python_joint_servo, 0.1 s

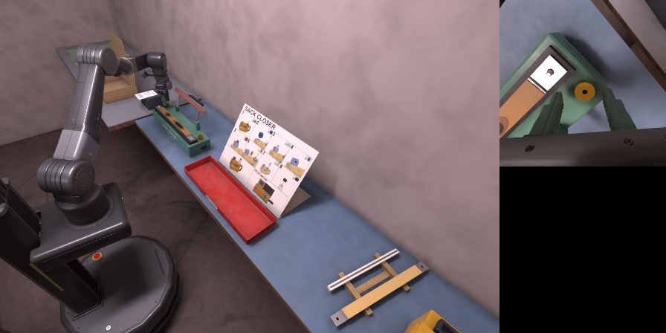R joints -53 61 39 0 80 -96, 532 519 112, 0 0 -100, 52 86 0, 48. Torso joints 412. Base. Camera 263 -784 787, 40 62 -68, 86 -52 4
arm.servo_j([-0.926, 1.056, 0.685, 0.000, 1.400, -1.672])
arm.gripper.move(0.048)
torso.move(0.412)
base.move(0.000, 0.000, 0.000)

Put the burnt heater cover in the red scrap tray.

arm.servo_j([-0.903, 0.970, 0.771, 0.001, 1.401, -1.556])
